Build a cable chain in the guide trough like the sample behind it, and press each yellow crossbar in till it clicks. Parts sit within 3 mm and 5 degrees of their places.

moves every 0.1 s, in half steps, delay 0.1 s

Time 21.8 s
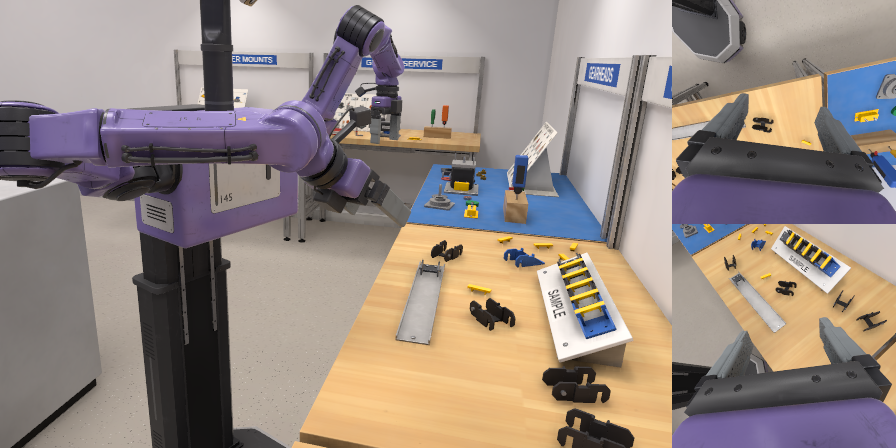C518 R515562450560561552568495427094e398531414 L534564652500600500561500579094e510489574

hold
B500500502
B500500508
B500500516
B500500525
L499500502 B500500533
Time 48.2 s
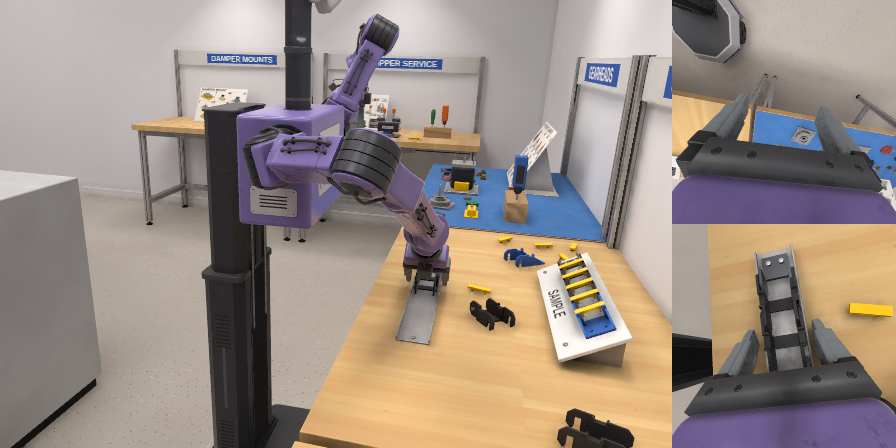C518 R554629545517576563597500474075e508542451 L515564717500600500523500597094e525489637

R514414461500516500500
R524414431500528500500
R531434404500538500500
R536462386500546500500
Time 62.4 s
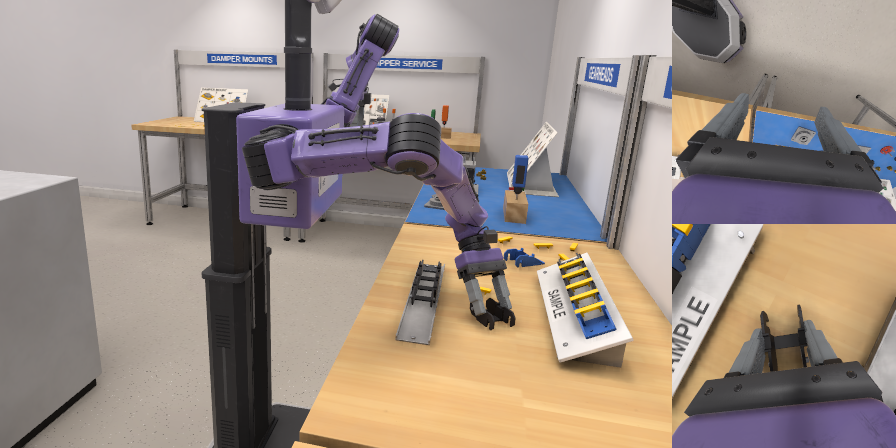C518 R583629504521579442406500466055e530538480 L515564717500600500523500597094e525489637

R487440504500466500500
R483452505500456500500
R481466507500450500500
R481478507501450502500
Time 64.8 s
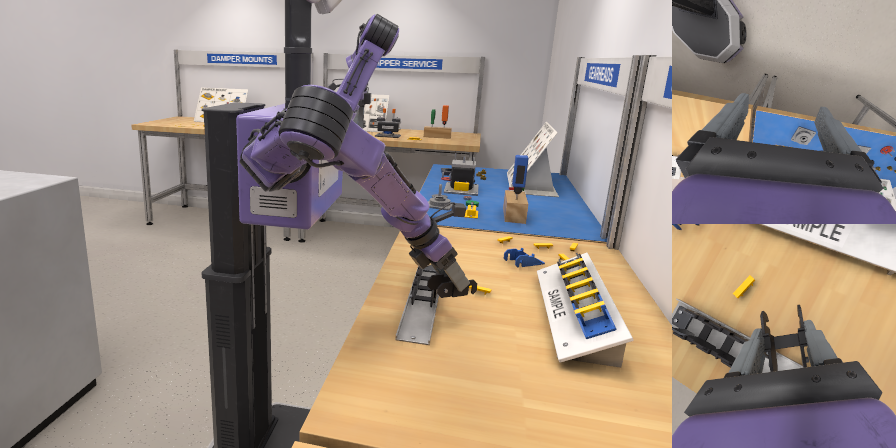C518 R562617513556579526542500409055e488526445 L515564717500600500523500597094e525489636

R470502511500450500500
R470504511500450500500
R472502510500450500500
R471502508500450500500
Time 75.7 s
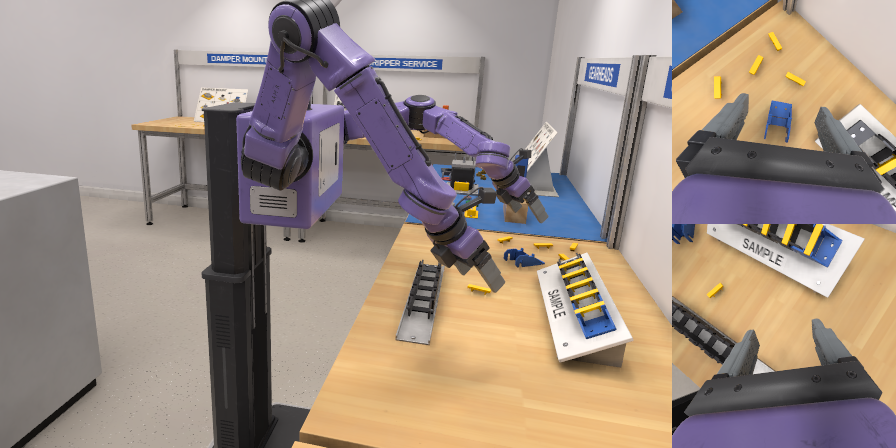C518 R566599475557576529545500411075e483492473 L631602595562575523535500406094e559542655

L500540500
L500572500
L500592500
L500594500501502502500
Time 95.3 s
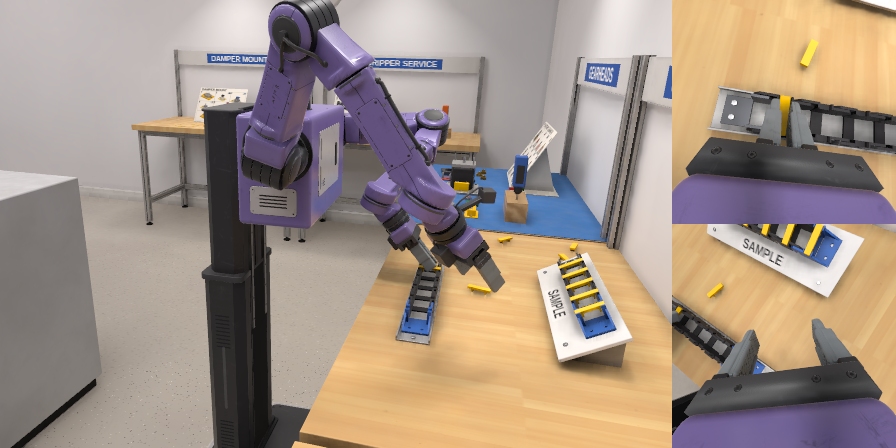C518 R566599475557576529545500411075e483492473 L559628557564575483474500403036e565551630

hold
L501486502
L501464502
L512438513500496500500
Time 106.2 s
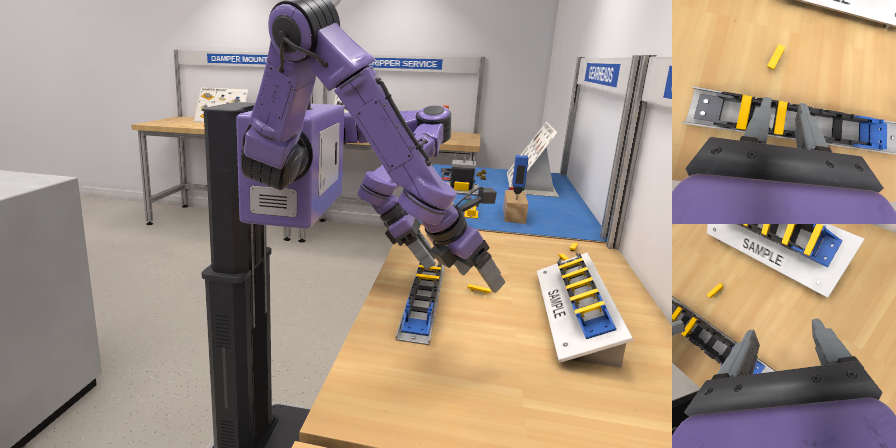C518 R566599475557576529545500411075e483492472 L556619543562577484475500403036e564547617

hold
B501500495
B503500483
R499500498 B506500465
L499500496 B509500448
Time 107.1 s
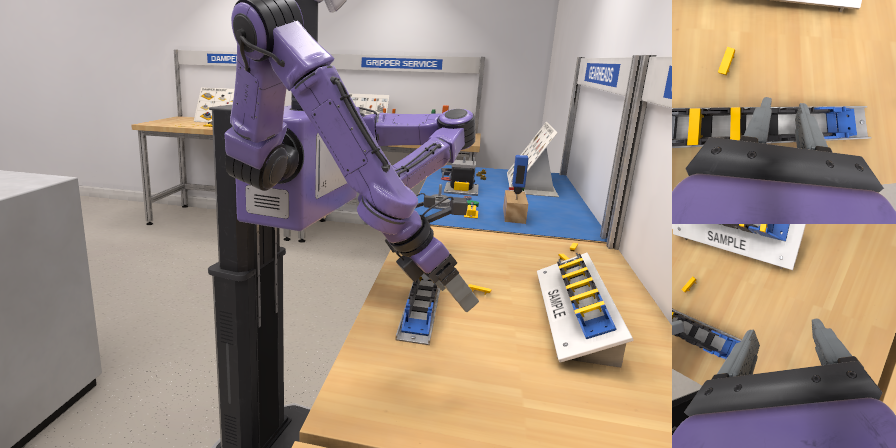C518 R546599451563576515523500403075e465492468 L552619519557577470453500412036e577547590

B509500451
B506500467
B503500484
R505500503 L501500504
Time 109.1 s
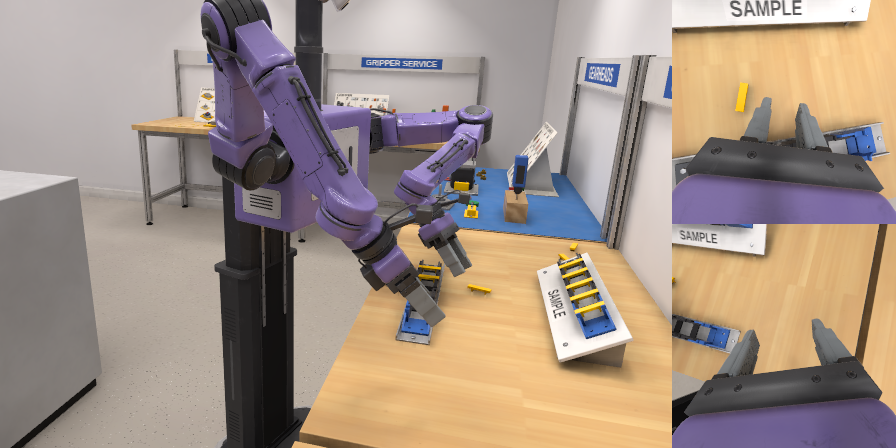C518 R536599442564576509513500401075e457492468 L575619531552579467447500415036e590546614

L578524561502496501500
L562522549
L538516531501498502500
L521510517
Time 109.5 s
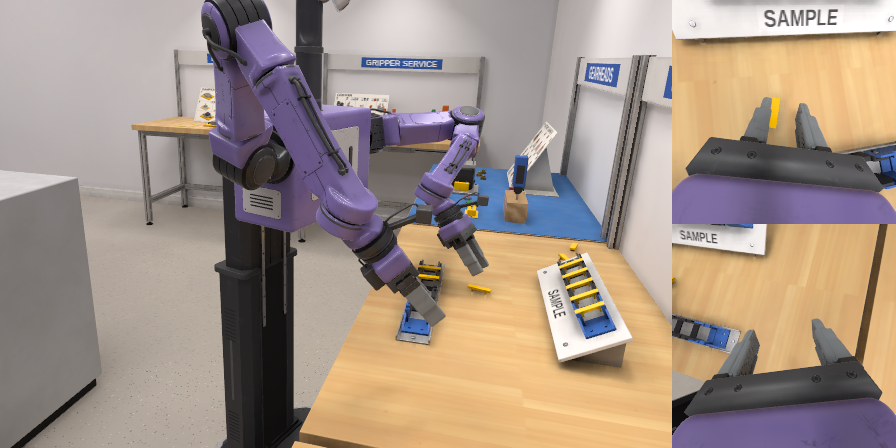C518 R536599442564576509513500401075e457492468 L586622540551580469448500414036e588548629

hold
hold
hold
hold
L499518498
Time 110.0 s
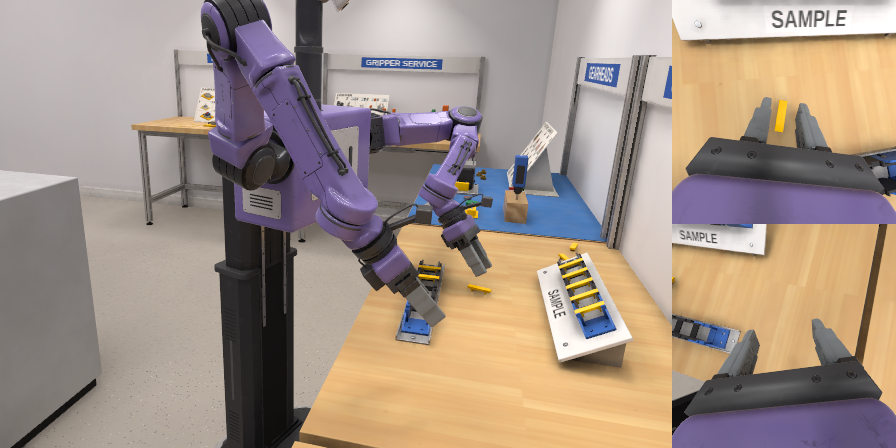C518 R536599442564576509513500401075e457492468 L587623541551580469448500414036e588548630

L499536496
L499550496
L498552499
L498542501
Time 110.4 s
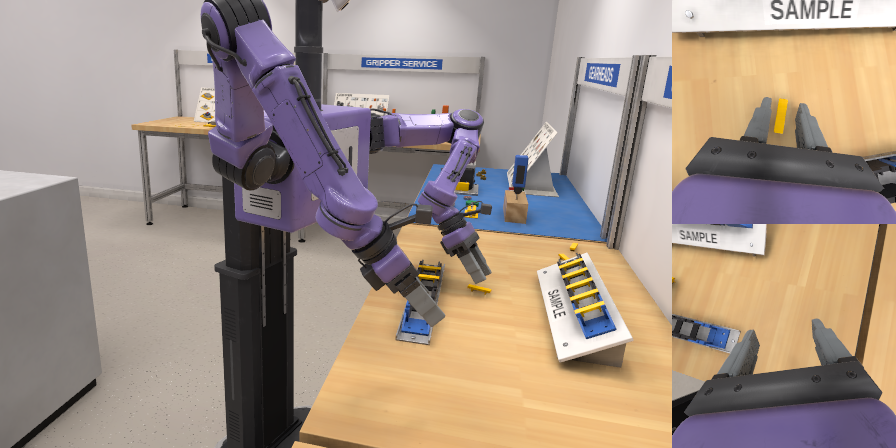C518 R536599442564576509513500401075e457492468 L587630540551580469449500414036e588551628

L498532501
hold
L500508500
hold
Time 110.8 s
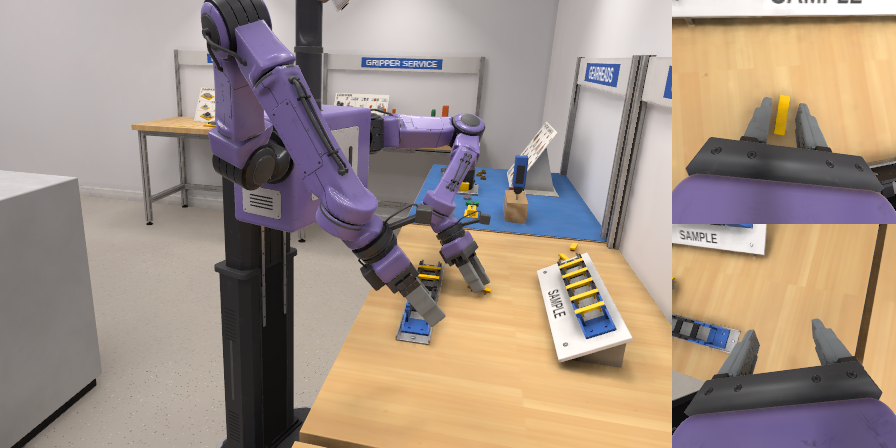C518 R536599442564576509513500401075e457492468 L587633540551580469449500414036e589553627

L500502500502500499464
hold
hold
L500502500500500500500
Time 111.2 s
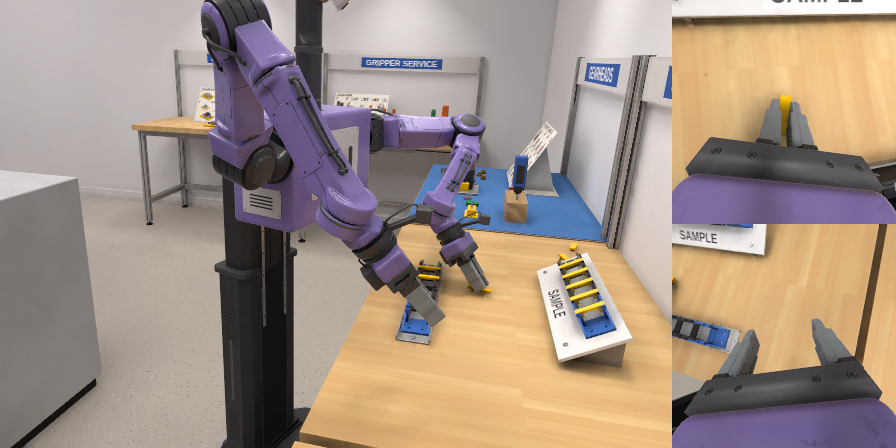C518 R536599442564576509513500401075e457492468 L587634540551580470449500414014e589553626

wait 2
L498478501
L493454498500498500500
L472426489500492500500
L442418479500486500500
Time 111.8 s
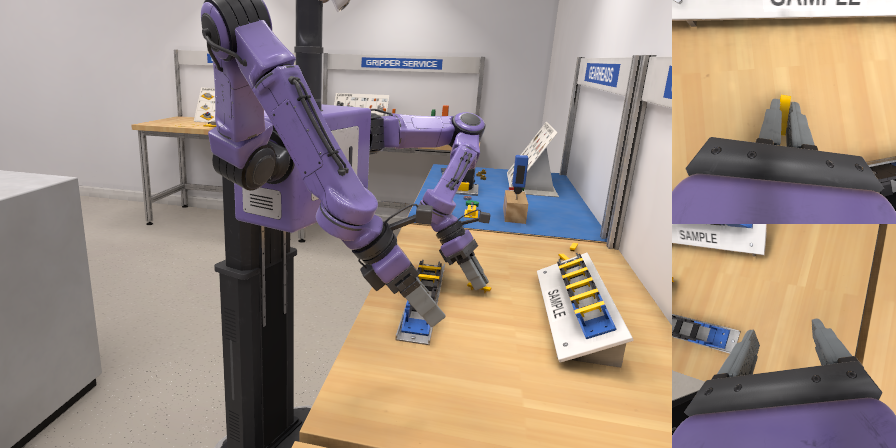C518 R536599442564577509513500401075e457492468 L586630540551580469449500414014e589550626

L408432470500480500500
L383456463500474500500
L369484459500470500500
L369500457500470500500
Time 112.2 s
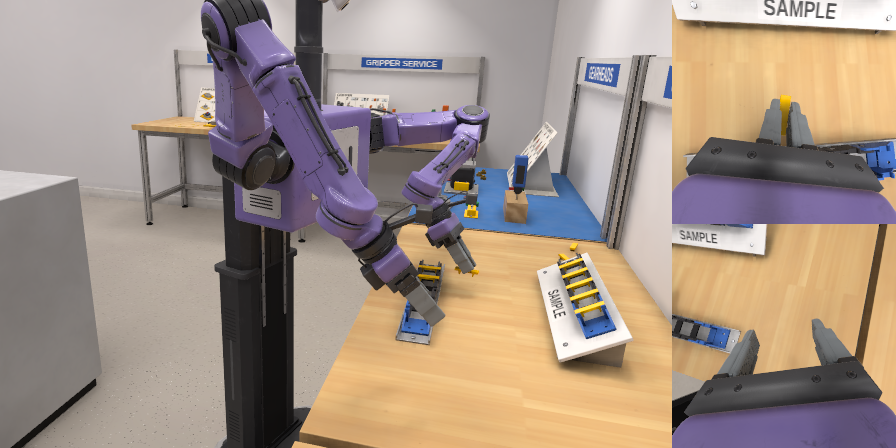C518 R536599442564577508513500401075e457492468 L572620535555580475459500409014e590545607

L385510462500474500500
L409514472500480500500
L441512484
L469508492500494500500
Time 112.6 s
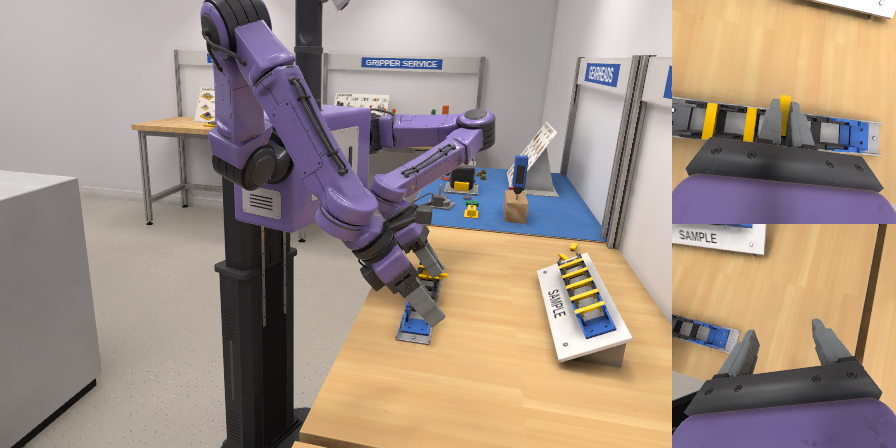C518 R536599442564576509513500401075e457492468 L554621529558580484473500404014e584547584

L489504497
L498502499
hold
hold
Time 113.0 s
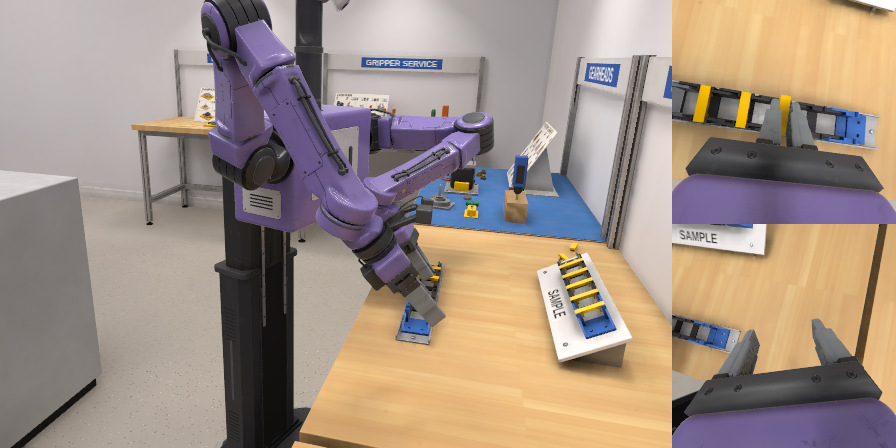C518 R536599442564576509513500401075e457492468 L552622528558580484474500403014e584547582

L500508500
L500516500
L500524500
L500528500
L500526500
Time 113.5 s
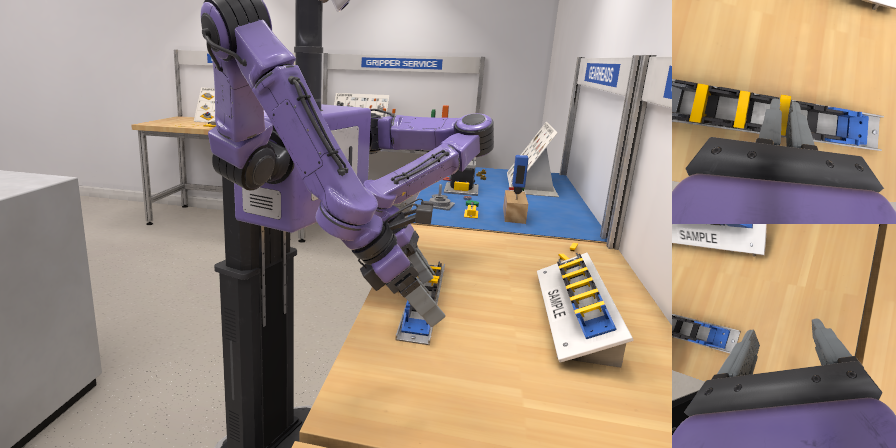C518 R536599442564576509513500401075e457492468 L552624528558580485474500403014e583548581

L500522500
L500514500
L500508500
hold
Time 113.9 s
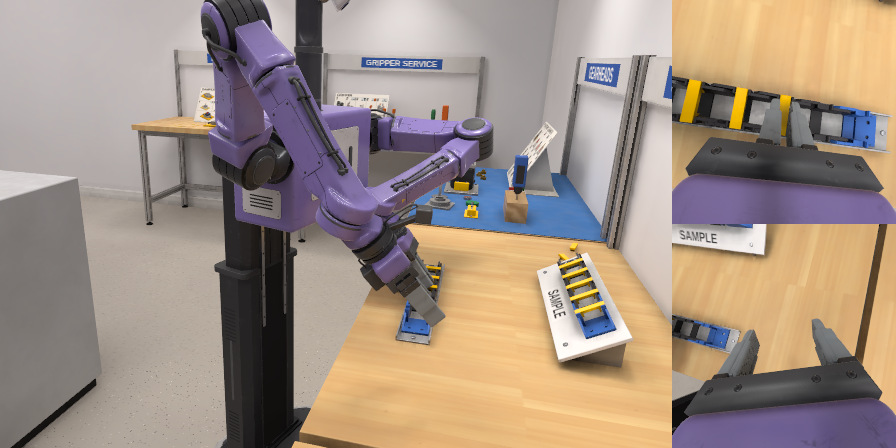C518 R536599442564576509513500401075e457492468 L552627528558580484474500403014e583551581

L500504500501500502500
hold
hold
L500510500
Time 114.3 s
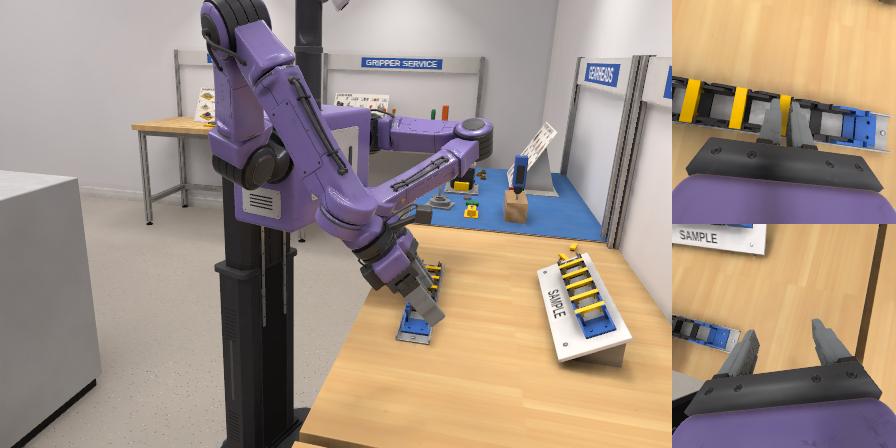C518 R536599442564576509513500401075e457492468 L552627528558580484474500403014e583551581

L500516500
L500518500
hold
L500512500
L500506500
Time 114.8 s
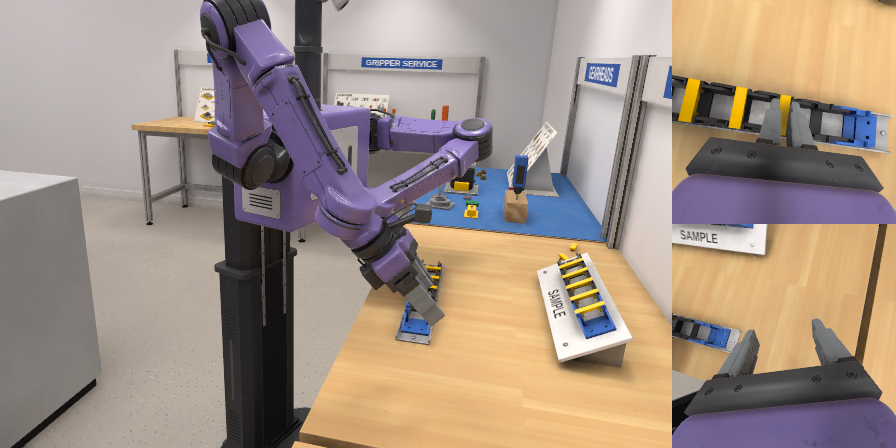C518 R536599443564576508513500401075e457492467 L551628528559579484474500403014e583551580

L500504500
hold
hold
L500504500501500502522
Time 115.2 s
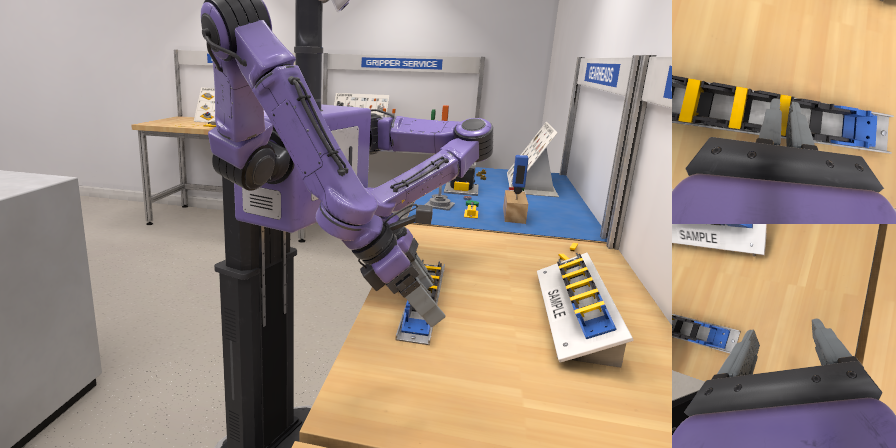C518 R536599442564576509513500401075e457492468 L551628528558580484474500403014e583551581

hold
hold
hold
L501496502
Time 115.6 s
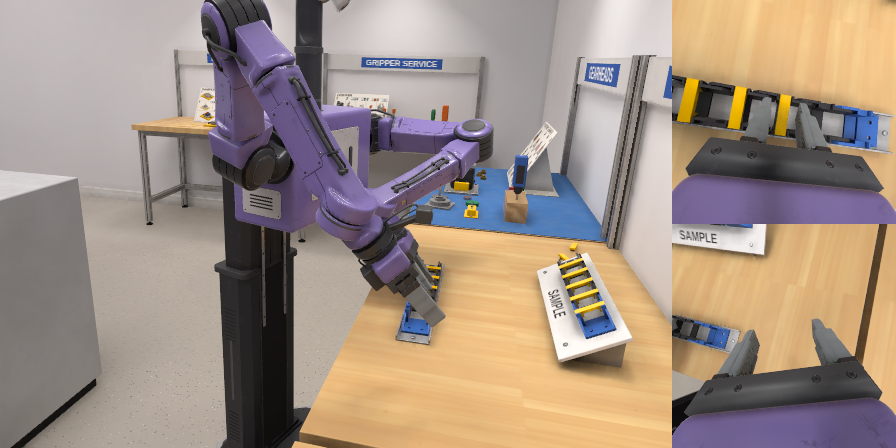C518 R536599442564576509513500401075e457492468 L552628528558580485474500403036e583551581

L501478502
L505454503
L525426507499506498500
L551412517499512498500
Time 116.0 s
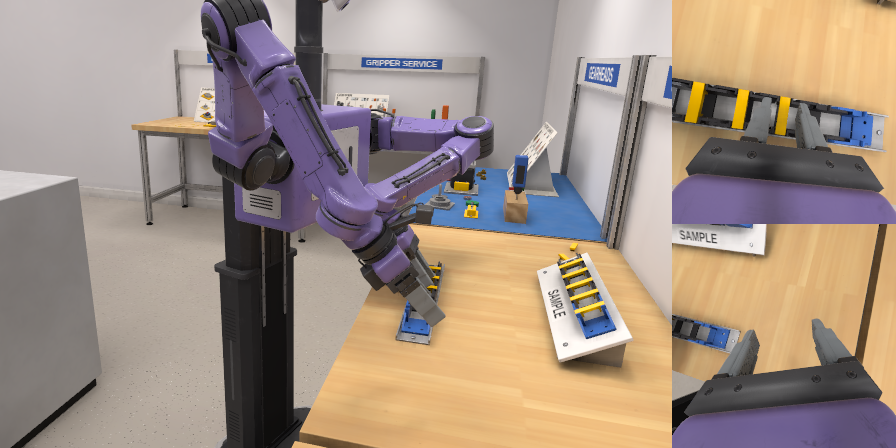C518 R536599442564576509513500401075e457492468 L552622528557580484474500404036e584548583

L584422530499522498500
L605444538498528501500
L622472546498532499500
L626488547498534499500
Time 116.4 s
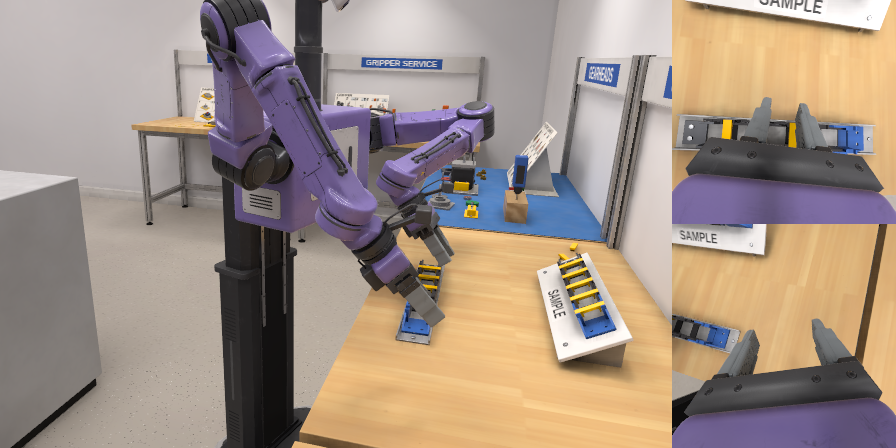C518 R536599442564576509513500401075e457492468 L567612534555580476460499408036e589542608

L627496549499534498500
L625498551499534498500
L624498554498536499500
L624498556498536499500
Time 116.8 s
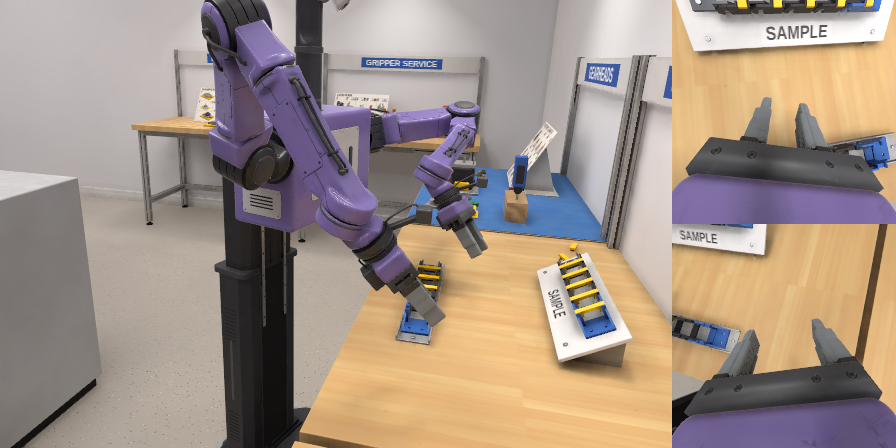C518 R536599442564576509513500401075e457492468 L588611542549580465443499418036e585545639

L623500558498536499500
L622500561498536499500
L620498563498538499500
L617498566497538497500
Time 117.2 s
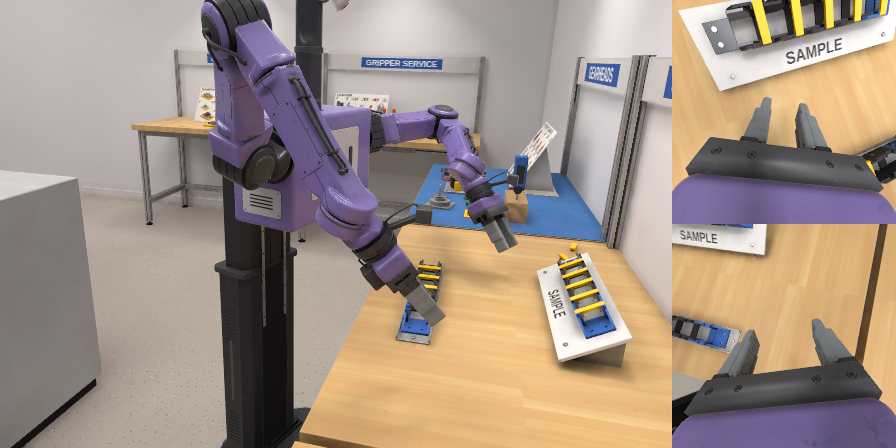C518 R536599442564576509513500401075e457492468 L607611552541579455427499431036e574550658

L616498571497538497500
L613498574497538497500
L611498576498540499500
L608498579498540499500
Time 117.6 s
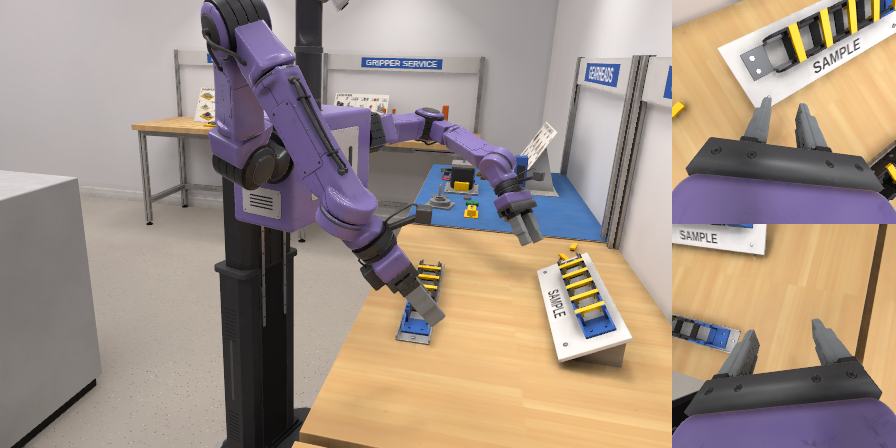C518 R536599442564576509513500401075e457492468 L626611564532578446414499448036e567552665

L605500582498542499500
L602502585498542499500
L598512586498542499500
L596522587497540497500
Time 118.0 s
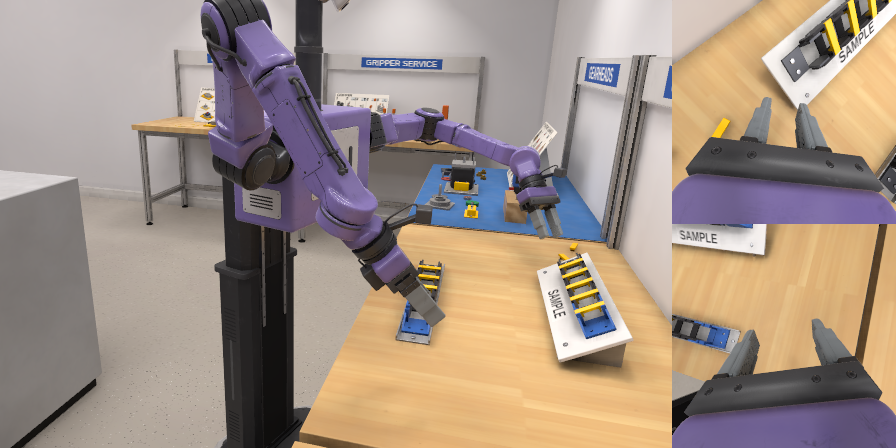C518 R536599442564576509513500401075e457492468 L643612579519578440405499469036e569551663

L589542585497538497500
L581556579497536497500
L564562563497530497500
L546558545497522497500
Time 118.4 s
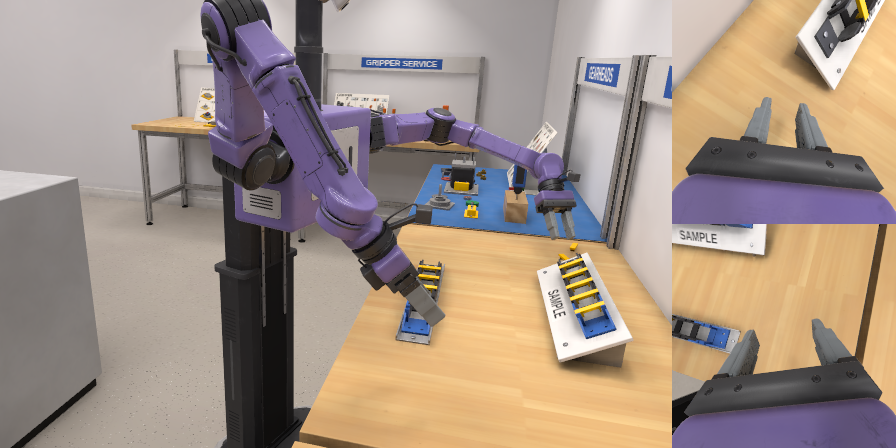C518 R536599442564576508513500401075e457492468 L656620592506577436401499489036e577552654

L529542527
L515524515
L506510507
L503502503502500499500
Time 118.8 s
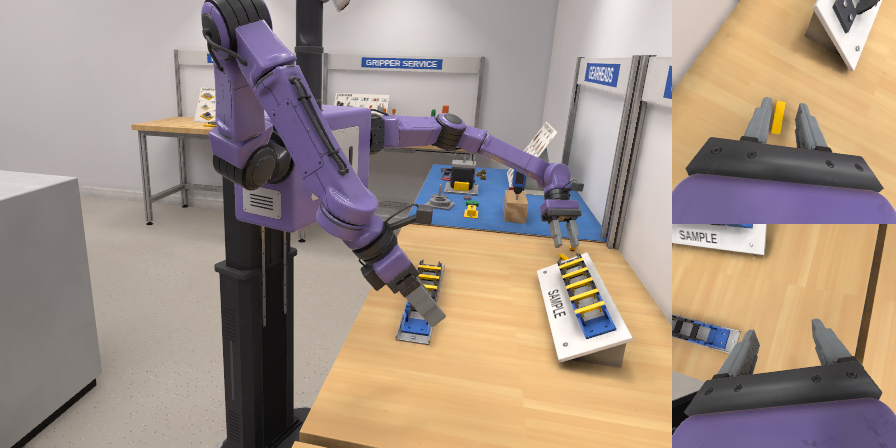C518 R536599442564576509513500401075e457492468 L659625595503576435400500494036e580555649

hold
hold
hold
L502522499500502500500
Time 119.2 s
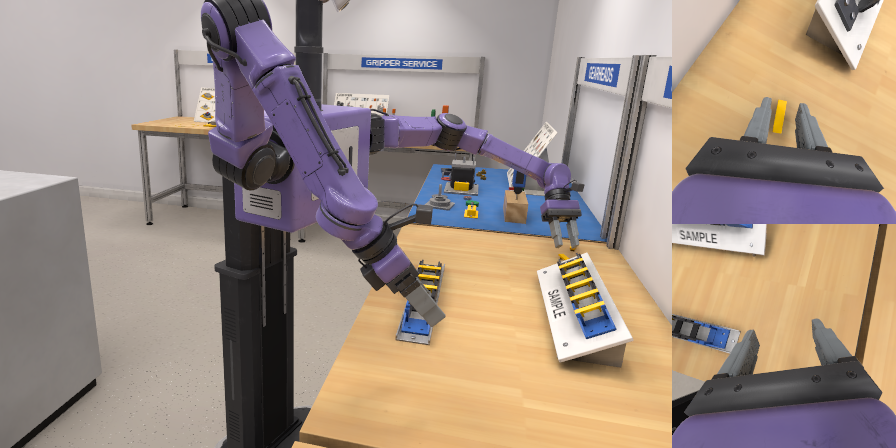C518 R536599442564576509513500401075e457492468 L660626595504576436400500494036e580555648

L503540497500506500500
L503550497
L503542497
L502528499
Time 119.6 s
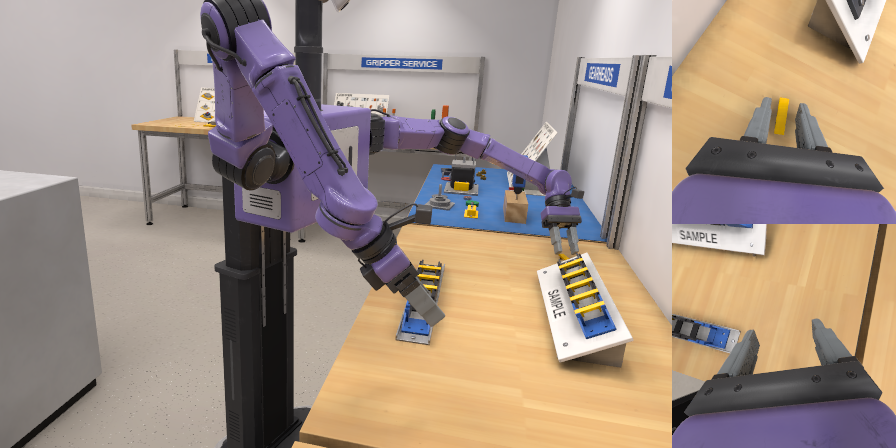C518 R536599442564577509513500401075e457492468 L660632595502576436400499497036e583558644

hold
hold
L499500498500500500464
hold
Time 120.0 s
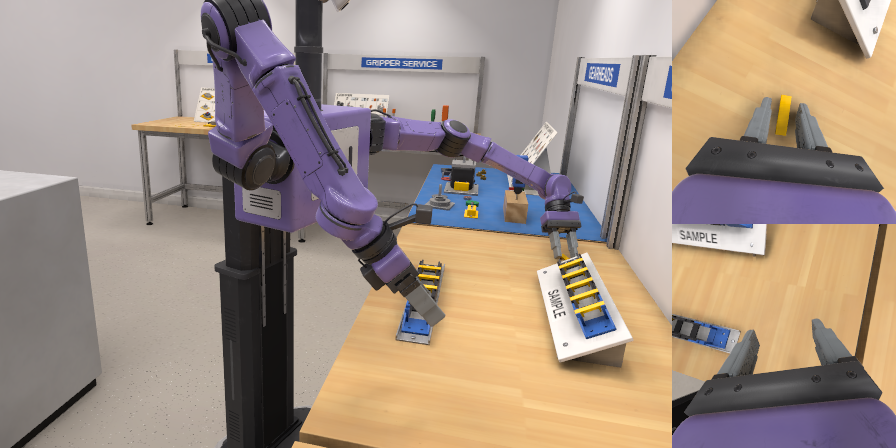C518 R536599442564576509513500401075e457492468 L660634595502576436400500497030e583559643

hold
hold
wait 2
L500478500
L498454499
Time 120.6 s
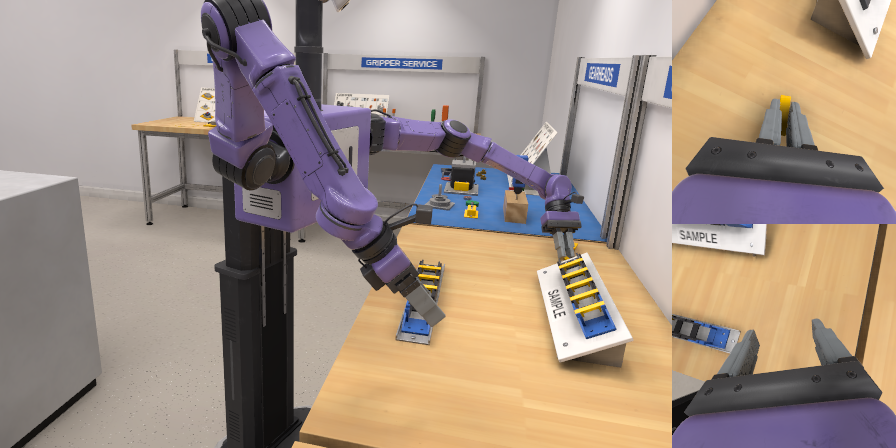C518 R536599442564576509513500401075e457492468 L660634595502576436400500497014e583559643

L485422490500494500500
L467406478500488500500
L440414459500480500500
L417434443500474500500
